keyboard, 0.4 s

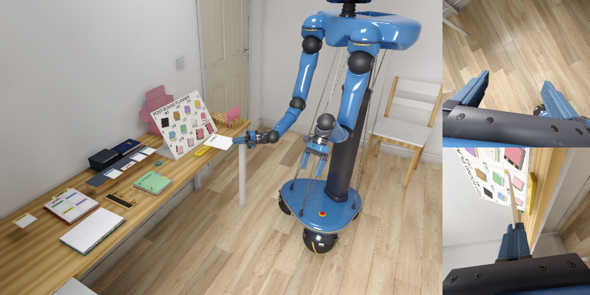R 42 846 1492, -100 8 0, 8 99 9, 2. L 368 776 1086, -30 89 -35, -37 23 90, 94. Base. Camera 919, -2 51 86, 100 4 0

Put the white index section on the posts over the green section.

R> x2 B 29 14 0.0
